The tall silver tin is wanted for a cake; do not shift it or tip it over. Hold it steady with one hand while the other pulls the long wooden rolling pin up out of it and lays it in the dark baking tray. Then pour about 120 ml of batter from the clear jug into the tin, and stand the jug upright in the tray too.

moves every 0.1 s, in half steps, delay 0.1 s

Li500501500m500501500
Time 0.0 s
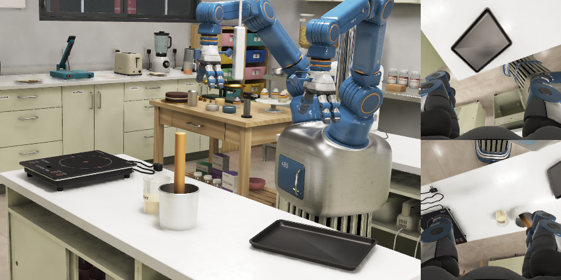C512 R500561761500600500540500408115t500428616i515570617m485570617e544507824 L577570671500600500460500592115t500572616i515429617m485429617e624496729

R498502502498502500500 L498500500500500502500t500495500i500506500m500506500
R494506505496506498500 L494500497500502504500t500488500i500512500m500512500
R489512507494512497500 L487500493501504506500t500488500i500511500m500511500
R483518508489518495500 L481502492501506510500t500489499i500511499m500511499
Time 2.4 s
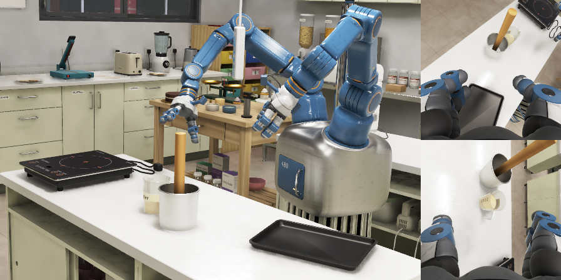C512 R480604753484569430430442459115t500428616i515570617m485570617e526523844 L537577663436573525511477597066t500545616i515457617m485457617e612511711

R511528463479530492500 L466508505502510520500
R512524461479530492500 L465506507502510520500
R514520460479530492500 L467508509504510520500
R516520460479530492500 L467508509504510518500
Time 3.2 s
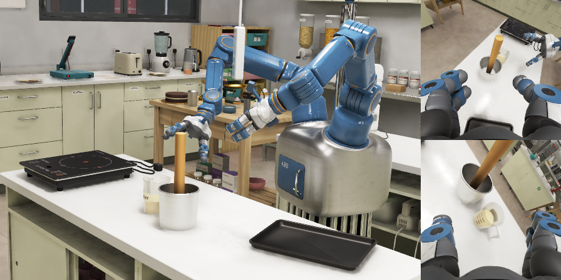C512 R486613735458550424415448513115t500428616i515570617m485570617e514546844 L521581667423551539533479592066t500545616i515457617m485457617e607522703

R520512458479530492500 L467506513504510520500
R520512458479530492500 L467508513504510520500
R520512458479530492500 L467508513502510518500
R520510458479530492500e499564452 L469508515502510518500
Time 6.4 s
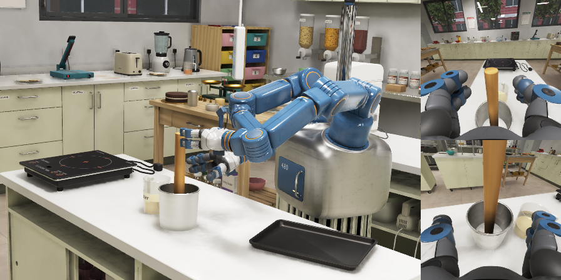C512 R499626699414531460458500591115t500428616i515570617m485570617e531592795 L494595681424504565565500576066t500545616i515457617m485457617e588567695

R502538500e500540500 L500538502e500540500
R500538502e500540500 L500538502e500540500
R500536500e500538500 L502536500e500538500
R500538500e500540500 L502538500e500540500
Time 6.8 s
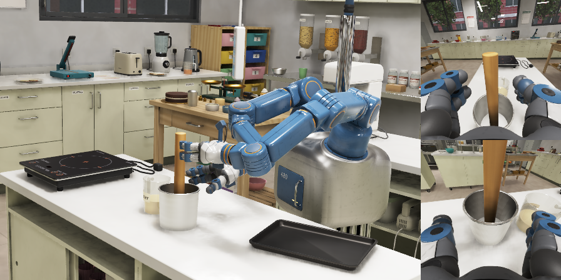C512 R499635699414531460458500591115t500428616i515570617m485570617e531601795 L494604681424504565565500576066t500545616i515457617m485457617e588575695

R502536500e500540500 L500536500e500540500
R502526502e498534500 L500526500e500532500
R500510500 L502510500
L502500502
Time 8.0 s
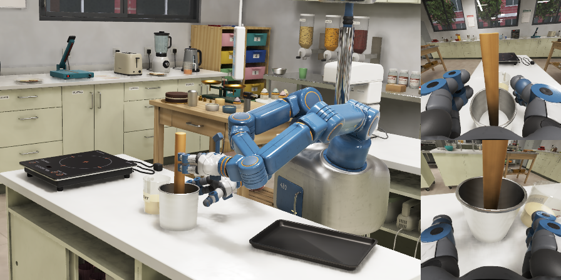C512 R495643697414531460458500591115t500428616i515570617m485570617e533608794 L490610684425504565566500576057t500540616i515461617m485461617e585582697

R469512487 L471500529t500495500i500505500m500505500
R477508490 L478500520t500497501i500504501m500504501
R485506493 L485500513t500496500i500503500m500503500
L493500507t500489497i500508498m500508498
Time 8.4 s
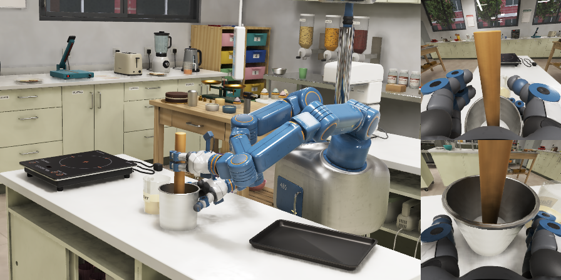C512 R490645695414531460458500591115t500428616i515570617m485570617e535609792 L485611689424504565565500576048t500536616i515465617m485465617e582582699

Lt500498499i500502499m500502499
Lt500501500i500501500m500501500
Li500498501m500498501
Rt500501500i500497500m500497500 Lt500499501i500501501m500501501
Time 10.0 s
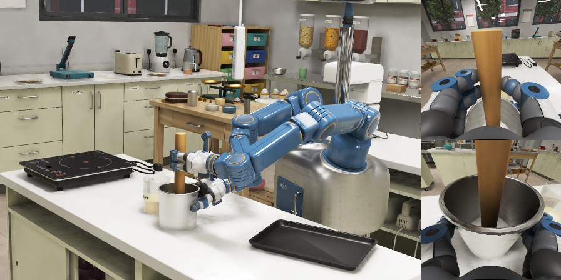C512 R489645695414531460458500591102t500437617i515563618m485559618e535609792 L484611689424504565565500576025t500524615i515476617m485476617e582582699

Rt500521503i500484503m500484501
L502498500
Rt500520502i500483503m500484501 L502490500
R500500500i500483502 L502480500
L500460502
Rt500519502 L500438502
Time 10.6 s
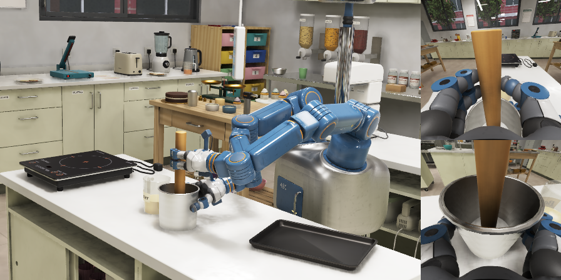C512 R489645695414531460458500591100t500438617i515563618m485558618e535609791 L484606689424504565565500576025t500524615i515476617m485476617e583579699

L500416502
L502404502498502500500
L508402501496502498500
Rt500518502i500485502m500486501 L518408502493500495500
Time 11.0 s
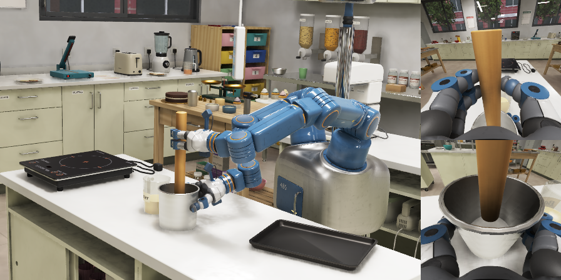C512 R489645695414531460458500591100t500438617i515563618m485558618e535609791 L484590690425504566566500575025t500524615i515476617m485476617e585568700

L537426505489502491500
L553448503485504485500
Rt500517502 L570478499478504482500
L582504496474504478500
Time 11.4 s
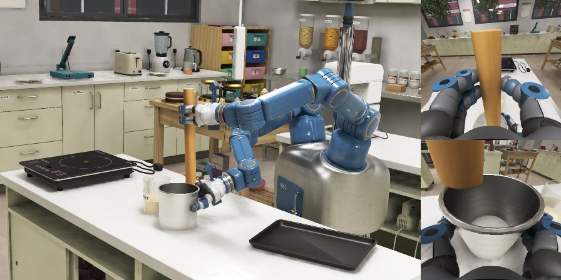C512 R489645695414531460458500591100t500437617i516563618m485558618e535609791 L495576690427520566567502574025t500524615i515476617m485476617e594551703

L584524492474506476500
Ri499486502m500487501 L581538488474506476500
L579550486472506477500
L577552485472506477500
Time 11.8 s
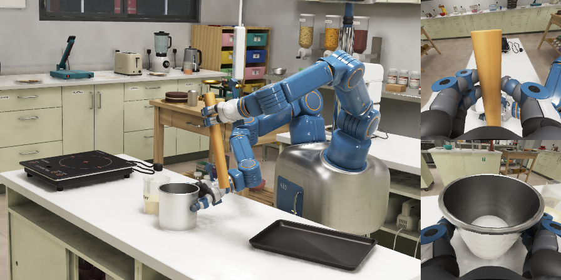C512 R489645695414531460458500591100t500437617i515562618m485558618e535609791 L511582688434542562570504571025t500524615i515476617m485476617e603540706

L575556483471504475500
L571558483471504475500
L569558485472506477500
L569560483474506476500
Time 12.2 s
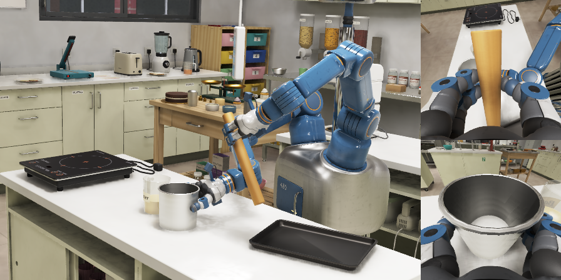C512 R489645695414531460458500591100t500437617i515563618m485558618e535609791 L527595685446566553574506567025t500524615i515476617m485476617e609535709

L569562483473504474500
L565564484471504475500
L563564484472506477500
L563566482472506477500
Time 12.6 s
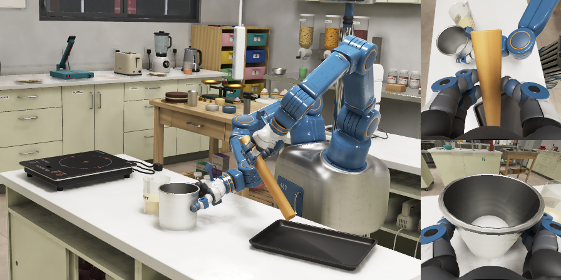C512 R489645695414531460458500591100t500437617i515563618m485558618e535609791 L543611681463585537578506563025t500524615i515476617m485476617e611531712

L563568482471504475500
L561568484471504475500
L559568484472504477500
L557570485474506476500
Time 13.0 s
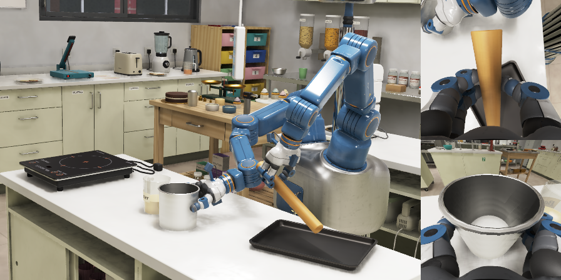C512 R489645695414531460458500591100t500437617i515563618m485558618e535609791 L557626677481596519581504559025t500524615i515476617m485476617e610530714

L557572483474504476500
L553572485474504476500
L545568488476504480500
L535560491480504484500
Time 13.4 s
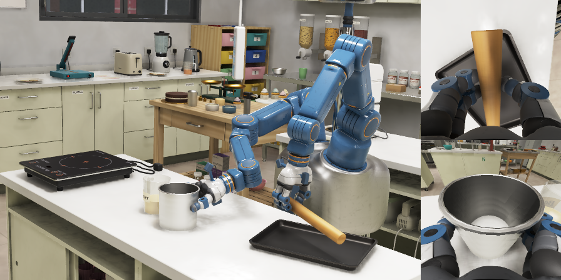C512 R489645695414531460458500591100t500437617i515563618m485558618e535609791 L567641674496600503583501556025t500524615i515476617m485476617e605532713

L524544494487502487500
L514528497491500493500
L508512499
L502502500498500498500
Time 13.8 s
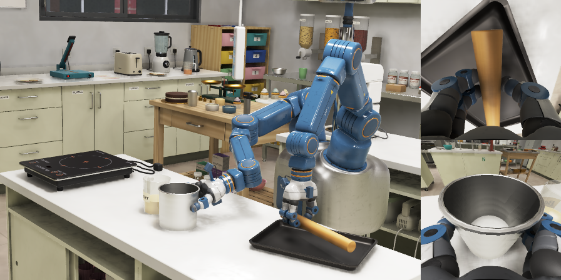C512 R489645695414532460458500591100t500437617i515563618m485558618e535609792 L572650673504600494584500555025t500524615i515476617m485476617e600534713

Rt500516502
L500498500
L502500500
L502506500
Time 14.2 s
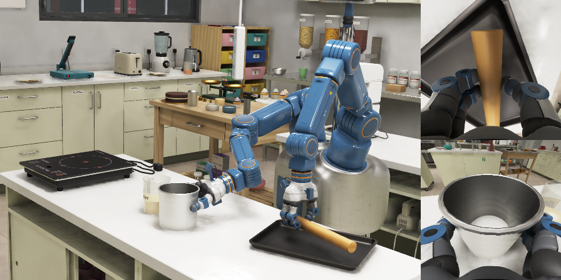C512 R489645695414531460458500591100t500437617i515562618m485558618e535609791 L572650673504600494584500555025t500524615i515476617m485476617e599535713

L502512500
Ri499487502m500488501 L502522498
Rt500515502 L502528498498498500500
L502526500
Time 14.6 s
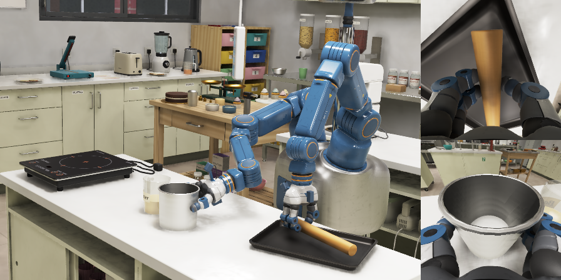C512 R489645695414532460458500591100t500437617i515562618m485558618e535609791 L572654672504600494583500555025t500524615i515476617m485476617e598537712

L502516500
L502506500500500500500
L500500500
hold
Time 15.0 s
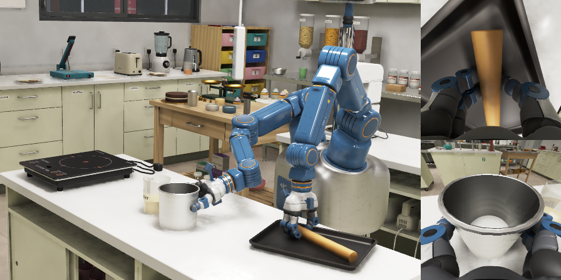C512 R489645695414531460458500591101t500437617i515562618m485558618e535609791 L572657672504600494583500556025t500524615i515476617m485476617e597539711

hold
Rt500507502i500494502m500495501 Lt500492496i500507497m500508496
Rt500501500i500499500m500499500 Lt500499500i500501500m500501500
Rt500499500i500501500m500501500 L500498500t500501500i500499500m500499500
Rt500498500i500502500m500502500 Lt500501500i500498500m500498500
Ri500502500m500502500 L502498500t500502500i500498500m500498500
R502500502t500498500i500503500m500503500 L500496500t500502500i500497500m500497500
R506498503t500496501i500504500m500507501 L498486500t500509500i500491500m500492500
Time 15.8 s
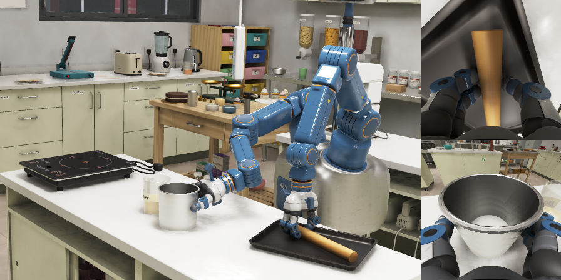C512 R489646695414531460458500591107t500434616i515566618m485561618e535609792 L572656672504600493583500556031t500527616i515473617m485473618e597538711

R513492507t500496500i500504500m500507500 L494474503t500515500i500486500m500487500
R522484516i500503500m500506500 L482460506502498502500t500519500i500483500m500483500
R531476527500498500500t500497499m500504499 L467450507504496504500t500520500i500481500m500481499
R530466543498492502500 L445444513507496505500t500520500i500480500m500480499
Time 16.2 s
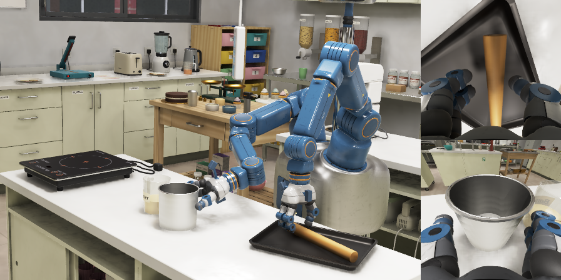C512 R495642699415531459456500590115t500429616i515570618m485569618e531607795 L567647673502600496582500557068t500547616i515456618m485456618e599535714

R526458560498484502500e443486574 L428444521509494507500t500519500i500479500m500479500
R515452575498478502500 L418448526511492509500t500520500i500479500m500482500
R510448583496474504500 L413452532511492511500t500516500i500483500m500483500
R512444587496472504500 L413456534511492511500i500489499
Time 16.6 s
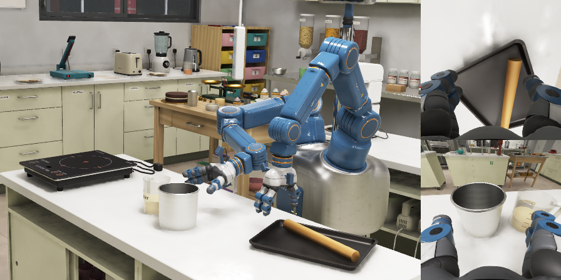C512 R499631716422528444442501581115t500428616i515570618m485570618e518602815 L548635679495600503579502562113t500569617i515432618m485434618e597533717

R516446589498472504500 L411460537511492511500m500493499
R526450586498472504500 L411464537511492511500t500502499
R534454581496472504500 L411466537511490511500
R539458573496474504500e492472601 L411468539511490511500
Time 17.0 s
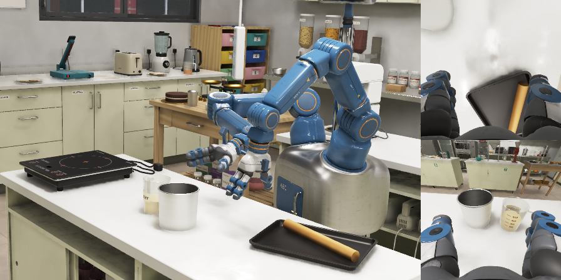C512 R504622732433525430428501569115t500428616i515570618m485570618e511593840 L531629686488599510575502567115t500571616i515430618m485430617e592535719

R538464561498478504500 L409468541511492511500
R530476541498484502500 L407470541511492513500
R520486524498490502500 L409474539511492513500
L409478541511492511500
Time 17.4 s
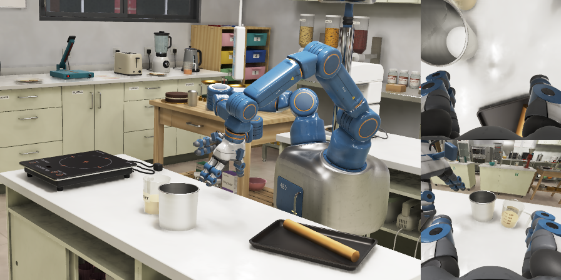C512 R510616742442523422420500560115t500428616i515570618m485570618e511589854 L511622695479596518570502571115t500572615i515430618m485429617e584539720

R502498502500498500500 L410480543511490511500
L408484545511490511500
R500498502 L408490545511492511500
L410500545511492511500
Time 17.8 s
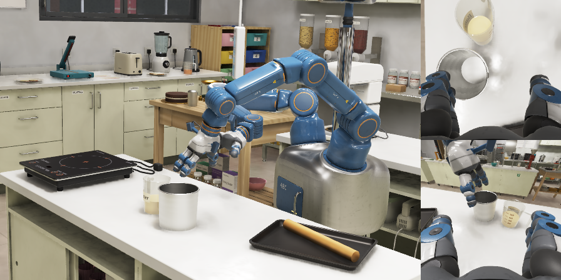C512 R510616742443523421419500559115t500428616i515570618m485570618e511588855 L490619704470593524565501576115t500572615i515430618m485429617e574547723

L412508545509492511500
L423516539509494509500
L439522534507494509500
L458520524
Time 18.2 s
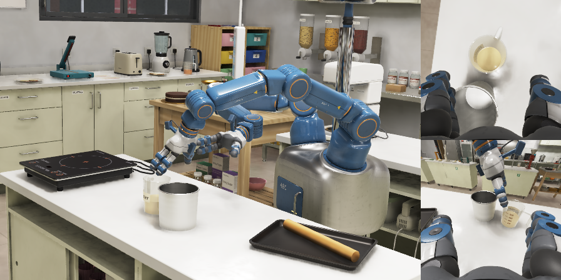C512 R510616742443523421419500559115t500428616i515570618m485570618e511588855 L473622713463589528561500579115t500572615i515430618m485429617e564559727

L475514514502498504500
L491508507
hold
hold
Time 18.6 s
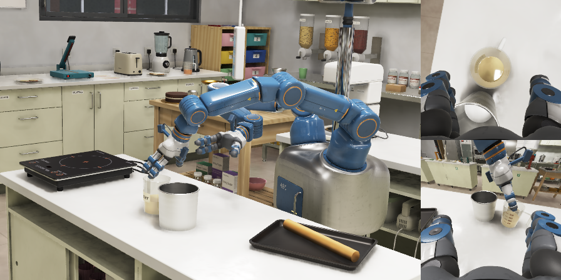C512 R510616742443523421419500559115t500428616i515570618m485570618e511588855 L470624715461588529560500580115t500572615i515430618m485429617e562563728

hold
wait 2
L498508502t500495501i500505500m500506500
L494520505t500494500i500510500m500511500
L489540509m500505500
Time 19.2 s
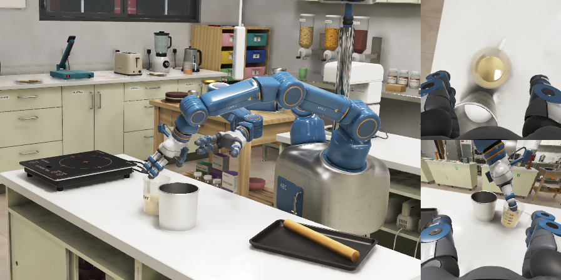C512 R510616742443523421419500559115t500428616i515570618m485570618e511588855 L469626715461588529560500580111t500568616i515434618m485435618e561564728

L485554511t500496499i500503499m500503499
L483560514t500495500i500502500m500502500
L483558514t500497501m500502500
L487542511t500492502i500506501m500507501
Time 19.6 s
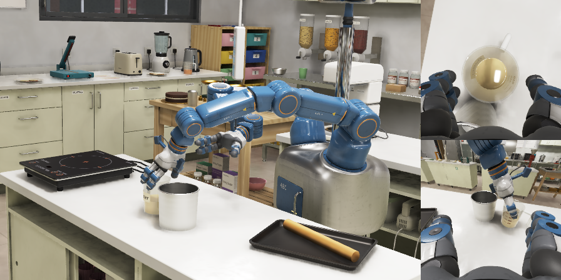C512 R510616742443523421419500559115t500428616i515570618m485570618e511588855 L466639718462588529560500580102t500563616i515439618m485439618e557574729

L493526507t500498500i500501500m500501500
L498512502t500494501i500504501m500504501
Lt500502499i500498499m500499499
L500498500t500502499
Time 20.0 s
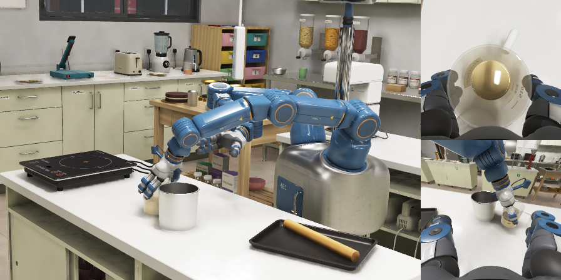C512 R510616742443523421419500559115t500428616i515570618m485570618e511588855 L465643719461588529560500580094t500559617i515442618m485442618e556577730

Li500498499m500498499
hold
Lt500498500i500502500m500503500
Lt500492500i500508500m500509500
Lt500488500i500512500m500512500
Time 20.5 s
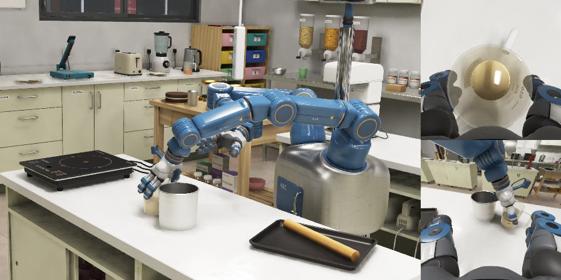C512 R510616742443523421419500559115t500428616i515570618m485570618e511588855 L464643719461588529560500580096t500560616i515441617m485442617e556577730

Lt500488500i500512500m500512500
Lt500489500i500512500m500511500
Lt500497500i500503500m500503500
Lt500489500i500508500m500508500
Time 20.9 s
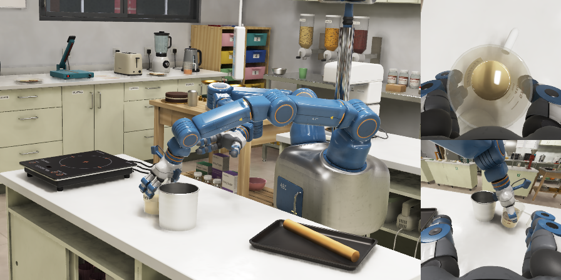C512 R510616742443523421419500559115t500428616i515570618m485570618e511588855 L465643719461588529560500580077t500550616i516450617m485452617e556577730

Lt500481498i500514499m500513499
Lt500480498i500515499m500514499
L500494500t500479497i500518498m500517498
L500488500500498500500
L500482500502496500500
L500476500502492500500
L500472498504486498500
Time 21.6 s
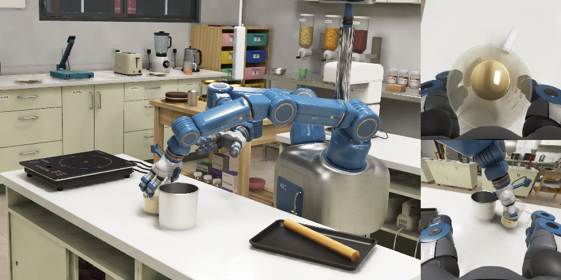C512 R510616742443523421419500559115t500428616i515570618m485570618e511588855 L464640719461588528557499582077t500550616i515450617m485452617e556575730

L498470498504482496500
L498468498506476495500
L498468498508472495500
L498470498508468495500
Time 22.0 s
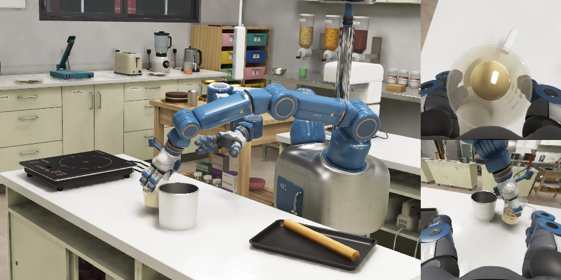C512 R510616742443523421419500559115t500428616i515570618m485570618e511588855 L464635718460588526544494589077t500550616i515450617m485452617e557571731

L498474498508466495500
L498474496507464493500
L497472494509464493500
L500474496509466493500
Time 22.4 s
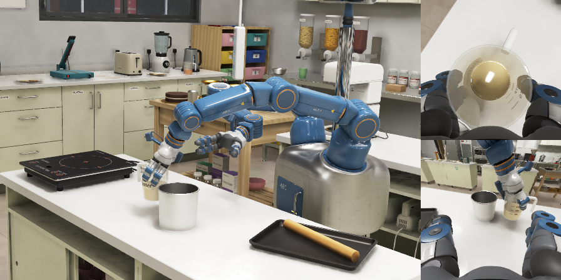C512 R510616742443523421419500559115t500428616i515570618m485570618e511588855 L463629718458588520519487597077t500550616i515450617m485452617e557566734

L502474496508466495500
L502472496508466495500
L504472496509466493500
L502474496509466493500
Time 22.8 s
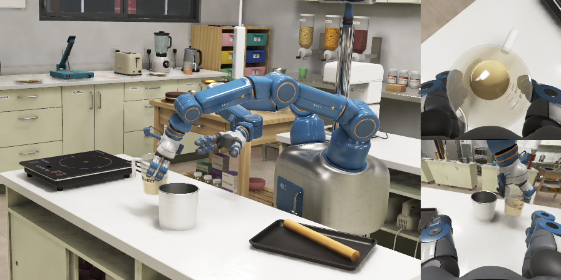C512 R510616742443523421419500559115t500428616i515570618m485570618e511588855 L463624717457589515493480598077t500550616i515450617m485452617e558562736

L503474494507464493500
L506474495507464493500
L508474495509466493500
L507476493510466495500
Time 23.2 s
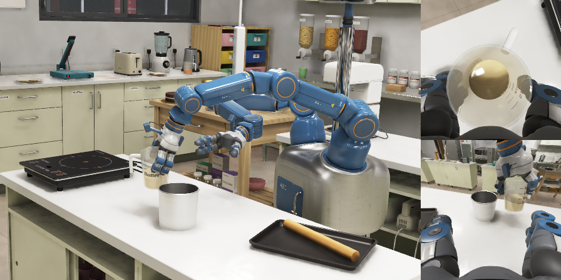C512 R510616743443523421419500559115t500428616i515570618m485570618e511588855 L464618715459591509463474589077t500550616i515450617m485452617e558560739

L509476493508466495500
L511476493507466493500
L512476495509464493500
L513478493509464493500
